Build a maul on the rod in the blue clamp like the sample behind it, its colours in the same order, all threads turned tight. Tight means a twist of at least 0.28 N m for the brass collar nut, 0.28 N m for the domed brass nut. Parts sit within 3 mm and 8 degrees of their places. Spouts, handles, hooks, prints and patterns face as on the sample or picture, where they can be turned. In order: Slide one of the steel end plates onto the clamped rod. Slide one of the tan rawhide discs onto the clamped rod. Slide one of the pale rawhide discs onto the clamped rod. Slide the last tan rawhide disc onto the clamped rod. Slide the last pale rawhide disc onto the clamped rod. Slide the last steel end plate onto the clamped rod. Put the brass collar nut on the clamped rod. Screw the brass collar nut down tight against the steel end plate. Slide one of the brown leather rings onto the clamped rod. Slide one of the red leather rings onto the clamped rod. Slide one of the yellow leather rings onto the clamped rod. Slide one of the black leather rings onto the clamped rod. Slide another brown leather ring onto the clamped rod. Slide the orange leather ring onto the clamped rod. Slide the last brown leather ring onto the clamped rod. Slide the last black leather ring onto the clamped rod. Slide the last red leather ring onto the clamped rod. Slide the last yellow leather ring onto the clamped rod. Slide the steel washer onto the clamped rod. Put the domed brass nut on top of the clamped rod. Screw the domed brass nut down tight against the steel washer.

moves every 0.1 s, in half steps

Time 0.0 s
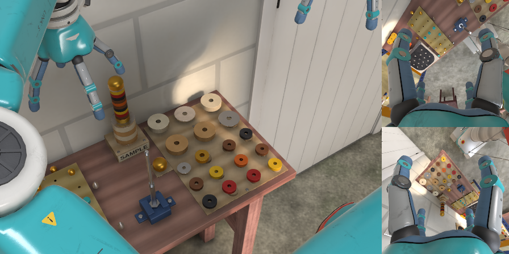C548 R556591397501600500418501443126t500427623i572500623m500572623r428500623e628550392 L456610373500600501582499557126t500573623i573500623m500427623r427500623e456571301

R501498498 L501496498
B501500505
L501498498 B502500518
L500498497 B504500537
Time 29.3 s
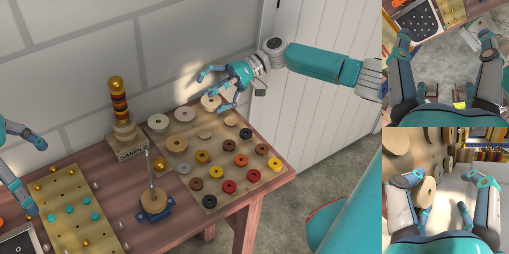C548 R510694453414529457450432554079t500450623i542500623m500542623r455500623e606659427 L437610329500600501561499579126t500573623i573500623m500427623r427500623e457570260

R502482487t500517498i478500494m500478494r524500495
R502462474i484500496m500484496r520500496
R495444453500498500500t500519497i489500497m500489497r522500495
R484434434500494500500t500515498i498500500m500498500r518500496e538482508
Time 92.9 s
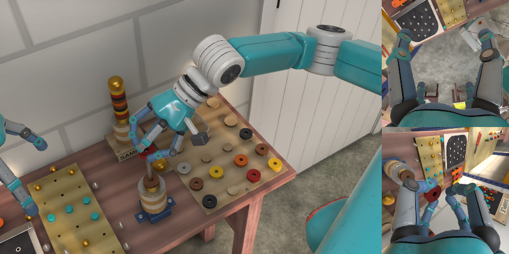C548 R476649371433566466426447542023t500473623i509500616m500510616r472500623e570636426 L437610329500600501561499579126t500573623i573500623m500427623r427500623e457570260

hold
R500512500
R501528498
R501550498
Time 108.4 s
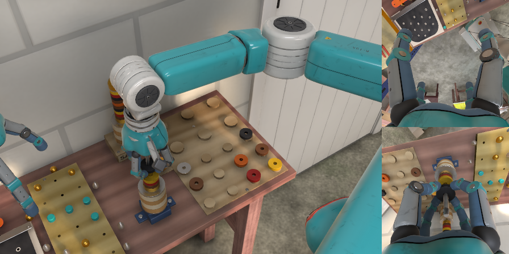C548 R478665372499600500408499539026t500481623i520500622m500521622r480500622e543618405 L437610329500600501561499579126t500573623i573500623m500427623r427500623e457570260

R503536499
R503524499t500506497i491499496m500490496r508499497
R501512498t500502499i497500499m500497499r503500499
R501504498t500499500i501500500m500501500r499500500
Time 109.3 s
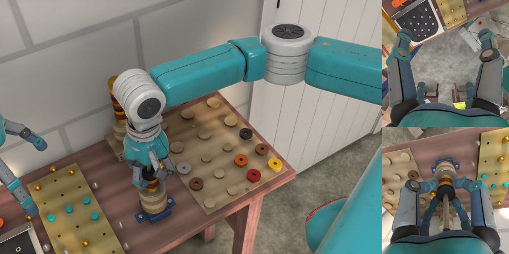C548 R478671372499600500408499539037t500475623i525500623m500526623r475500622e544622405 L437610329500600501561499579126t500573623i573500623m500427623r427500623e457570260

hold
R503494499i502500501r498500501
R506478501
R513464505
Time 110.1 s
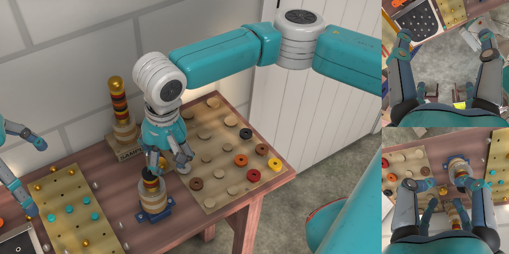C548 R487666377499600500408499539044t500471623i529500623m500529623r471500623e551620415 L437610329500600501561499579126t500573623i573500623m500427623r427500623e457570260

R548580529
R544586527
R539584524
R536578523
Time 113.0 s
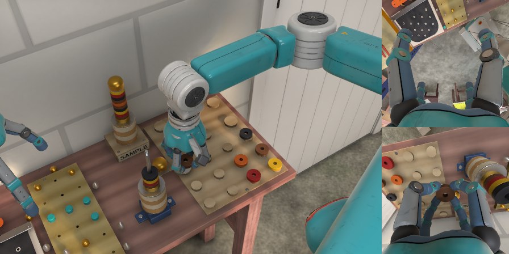C548 R495674383499600500408499539026t500481622i519500623m500520622r480500623e558624420 L437610329500600501561499579126t500573623i573500623m500427623r427500623e457570260

R465402476
R461408471
R454418467
R450432466
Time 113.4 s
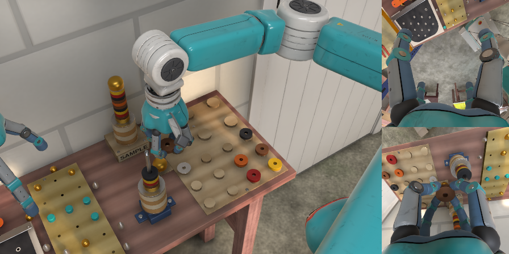C548 R486655377499600500408499539026t500481622i519500623m500520622r480500623e549613413 L437610329500600501561499579126t500573623i573500623m500427623r427500623e457570260

R456460468
R465486476
R481500488
hold
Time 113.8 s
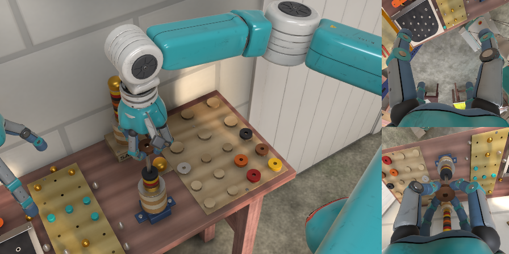C548 R479650372500600500408500539026t500481622i519500623m500520622r480500623e543610404 L437610329500600501561499579126t500573623i573500623m500427623r427500623e457570260

R501498498
hold
R501498498
R501502498
R501506498
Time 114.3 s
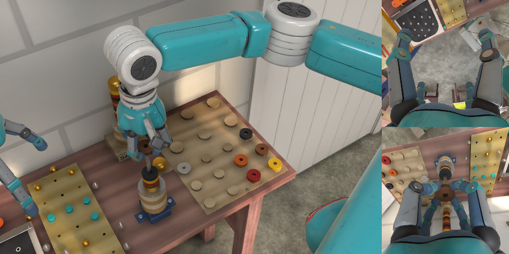C548 R478650372499600500408499539026t500481622i519500623m500520622r480500623e543610404 L437610329500600501561499579126t500573623i573500623m500427623r427500623e457570260

R501510498
R501512498
R503508499
hold
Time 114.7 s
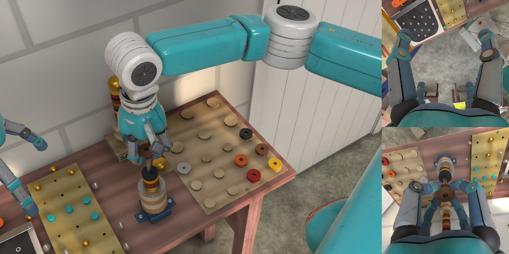C548 R478653372499600500408499539026t500481622i519500623m500520622r480500623e543612404 L437610329500600501561499579126t500573623i573500623m500427623r427500623e457570260

hold
hold
R500514500
R500532500
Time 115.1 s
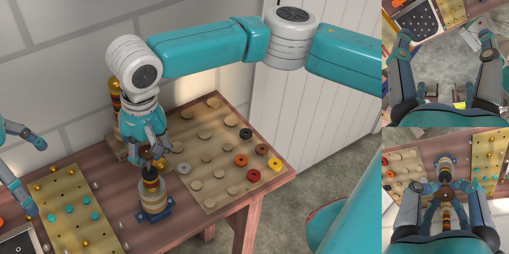C548 R478656372499600500408499539026t500481622i519500623m500520622r480500623e543612405 L437610329500600501561499579126t500573623i573500623m500427623r427500623e457570260

R503550499e501522503
R503558499
R503550499
R501536498t500509496i485499493m500487494r515499493
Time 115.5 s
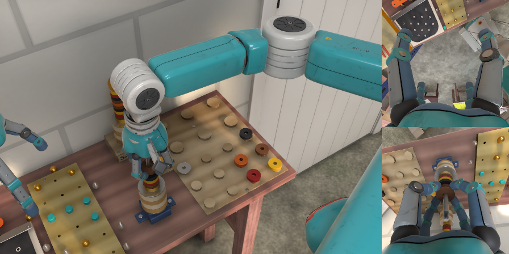C548 R478666372499600500408499539026t500481622i519500623m500520622r480500623e543618405 L437610329500600501561499579126t500573623i573500623m500427623r427500623e457570260

R501520498t500503499i495500498m500495498r505500498
Rt500499500i501500500m500501500r499500500
Rt500498500i502500500m500502500r498500500
Rt500497500i503500500m500503500r497500500
Rt500496500i504500500m500504500r496500500
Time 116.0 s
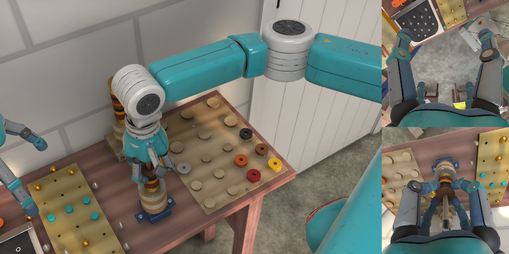C548 R478669372499600500408499539030t500479623i522500623m500522623r478500623e543619405 L437610329500600501561499579126t500573623i573500623m500427623r427500623e457570260

Rt500493500i507500500m500507500r493500500
Rm500505500
hold
R503494499t500498500
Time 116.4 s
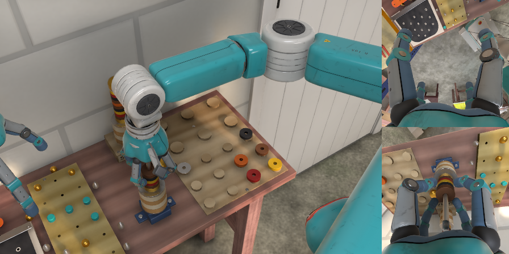C548 R478669372499600500408499539043t500472623i528500623m500528623r471500623e543619405 L437610329500600501561499579126t500573623i573500623m500427623r427500623e457570260

R506478501i501500500
R515462505
R544460516
R574470527
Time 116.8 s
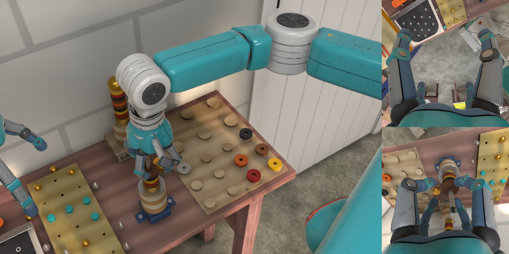C548 R480664373499600500408499539044t500471623i529500623m500529623r471500623e546617409 L437610329500600501561499579126t500573623i573500623m500427623r427500623e457570260

R591496537
R594520539
R594538539
R590546539e581522557
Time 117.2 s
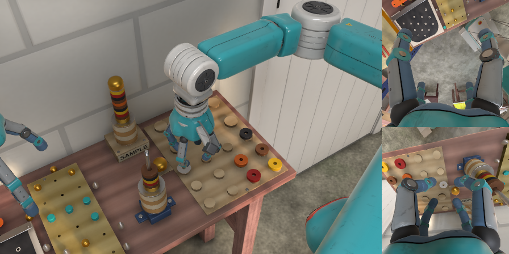C548 R499665381499600500408499539045t500471623i529500623m500529623r471500623e562621424 L437610329500600501561499579126t500573623i573500623m500427623r427500623e457570260

R586554542e581524548
R581556544
R577562544
R571566545
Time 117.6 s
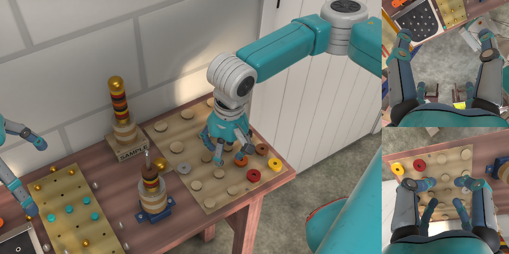C548 R519679391499600499408499539045t500471623i529500623m500529623r471500623e580627433 L437610329500600501561499579126t500573623i573500623m500427623r427500623e457570260

R560570549
R547568549
R524556541
R506540532
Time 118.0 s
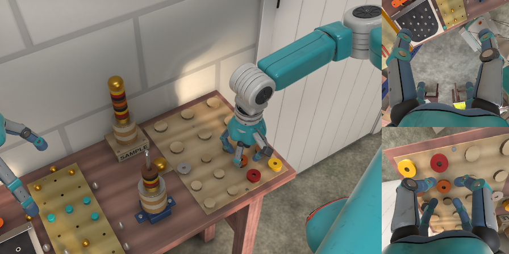C548 R529692400499600499408499539045t500471623i529500623m500529623r471500623e593633436 L437610329500600501561499579126t500573623i573500623m500427623r427500623e457570260

R500520518
hold
hold
hold
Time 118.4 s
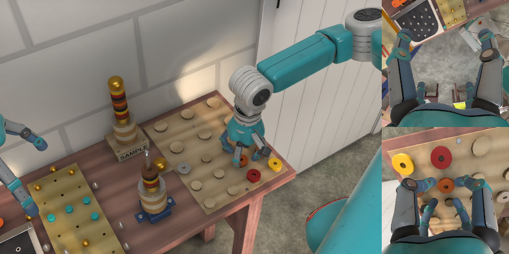C548 R529696404499600499408499539045t500471623i529500623m500529623r471500623e594634436 L437610329500600501561499579126t500573623i573500623m500427623r427500623e457570260

R499506497
R500518496
R502522496
R501518498t500503500i496500500m500497500r504500500
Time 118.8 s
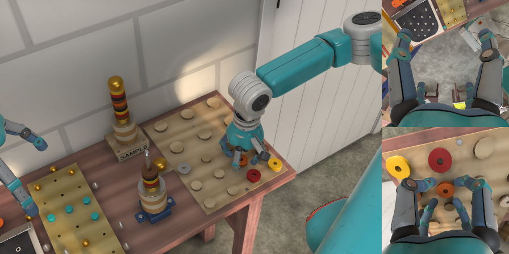C548 R529700403499600499408499539045t500471623i529500623m500529623r471500623e594636435 L437610329500600501561499579126t500573623i573500623m500427623r427500623e457570260

R501512498t500511500i488500500m500489500r511500500
Rt500511500m500489500r511500500
Rt500506500i494500500m500494500r506500500
R501498498t500503498i493500497m500494497r507500497
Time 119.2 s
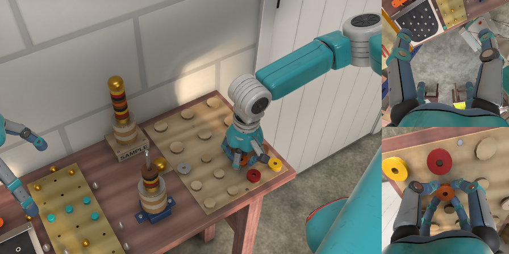C548 R528702403499600499408499539029t500479623i521500624m500522624r478500624e594637435 L437610329500600501561499579126t500573623i573500623m500427623r427500623e457570260

Rt500508495i486500493m500486493r514500493
Rt500513493i481500489m500481490r519500490
R501494498t500512494i482500490
R497480496t500511495
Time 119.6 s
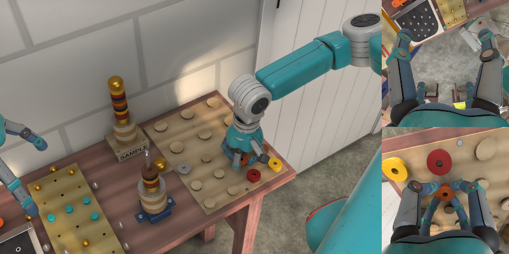C548 R528701403499600499408499539026t500480622i519500622m500520622r480500622e594637435 L437610329500600501561499579126t500573623i573500623m500427623r427500623e457570260

R490462493i483500491m500483492
R478444486
R464430477
R455422470
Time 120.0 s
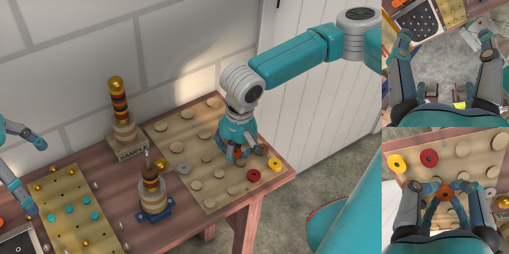C548 R523689400499600499408499539026t500480622i519500622m500520622r480500622e589633435 L437610329500600501561499579126t500573623i573500623m500427623r427500623e457570260

R448420465
R445422463
R443424462
R441426461e428460470
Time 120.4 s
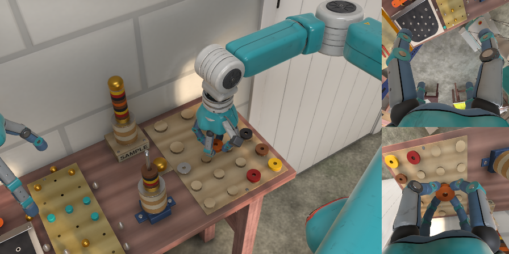C548 R510673392499600500408499539026t500480622i519500622m500520622r480500622e575626431 L437610329500600501561499579126t500573623i573500623m500427623r427500623e457570260

R440430460e430458466
R436432458
R436434458
R432436456
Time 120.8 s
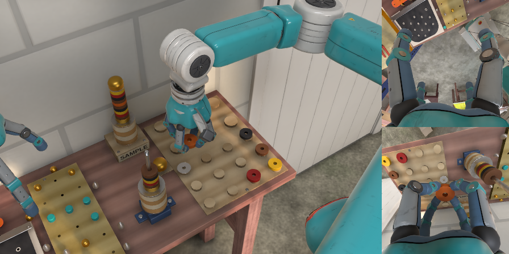C548 R498661384499600500408500539026t500480622i519500622m500520622r480500622e560617423 L437610329500600501561499579126t500573623i573500623m500427623r427500623e457570260

R432442456
R432450456
R436462458
R448480465
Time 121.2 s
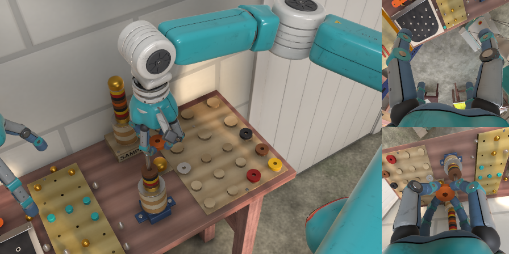C548 R482650374500600500408500539026t500480622i519500622m500520622r480500622e546610410 L437610329500600501561499579126t500573623i573500623m500427623r427500623e457570260

R464494475
R482500486
hold
hold
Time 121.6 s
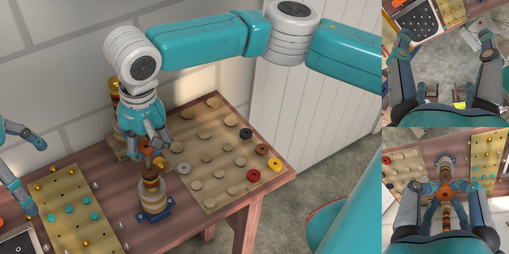C548 R478650372499600500408500539026t500480622i519500622m500520622r480500622e543609404 L437610329500600501561499579126t500573623i573500623m500427623r427500623e457570260

hold
hold
R500500500
R500504500
R500510500
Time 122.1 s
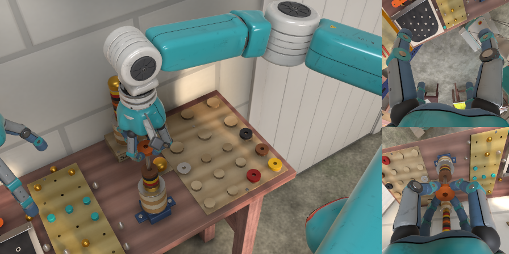C548 R478651372499600500408499539026t500480622i519500622m500520622r480500622e543610404 L437610329500600501561499579126t500573623i573500623m500427623r427500623e457570260

R501512498
hold
R503500499
hold
hold
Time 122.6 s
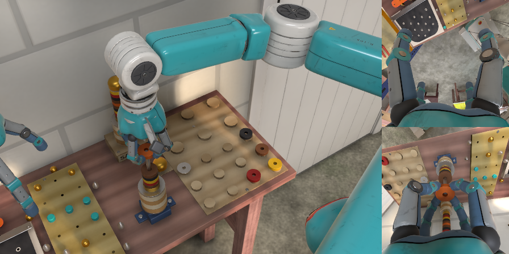C548 R478653372499600500408499539026t500480622i519500622m500520622r480500622e543611405 L437610329500600501561499579126t500573623i573500623m500427623r427500623e457570260

R501510498
R501528498
R503544499
R503548499
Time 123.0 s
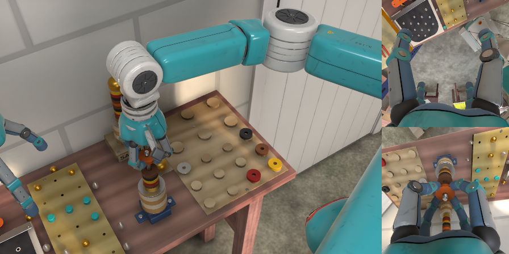C548 R478659372499600500408499539026t500480622i519500622m500520622r480500622e543614405 L437610329500600501561499579126t500573623i573500623m500427623r427500623e457570260

R501542498
R501532498t500508496i487499494m500487494r514499493
R503516499t500503499i495500498m500495498r505500498
R503504499t500499500i501500500m500501500r499500500
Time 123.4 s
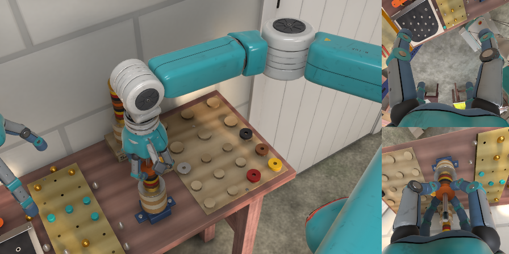C548 R478666372499600500408499539027t500480622i520500622m500520622r479500622e543619405 L437610329500600501561499579126t500573623i573500623m500427623r427500623e457570260

R500500500t500498500i502500500m500502500r498500500
Rt500497500i503500500m500503500r497500500
Rt500496500i504500500m500504500r496500500
Rt500493500i507500500m500506500r494500500
